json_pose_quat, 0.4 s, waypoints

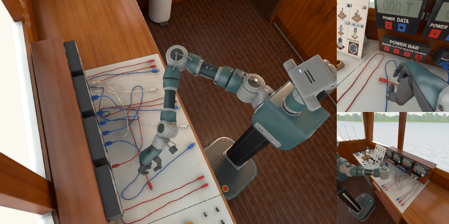R 565 -198 884, 18 48 -86, 95 -31 3, 12, tips 18 28 106, 17 66 108, 6 43 74, -10 40 66, -22 39 59. Base. Camera 745 -10 1985, -35 -30 -89, -76 64 8
{"arm": {"position": [0.565, -0.198, 0.884], "rotation": [0.143, -0.776, -0.572, -0.224], "gripper": 0.012, "thumb": [0.018, 0.028, 0.106], "index": [0.017, 0.066, 0.108], "middle": [0.006, 0.043, 0.074], "ring": [-0.010, 0.040, 0.066], "little": [-0.022, 0.039, 0.059]}, "base": [0.000, 0.000, 0.000]}

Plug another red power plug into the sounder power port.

{"arm": {"position": [0.580, -0.192, 0.862], "rotation": [0.146, -0.766, -0.584, -0.225], "thumb": [0.017, 0.028, 0.106], "index": [0.017, 0.066, 0.107], "middle": [0.006, 0.043, 0.073], "ring": [-0.010, 0.040, 0.065], "little": [-0.021, 0.039, 0.059]}}
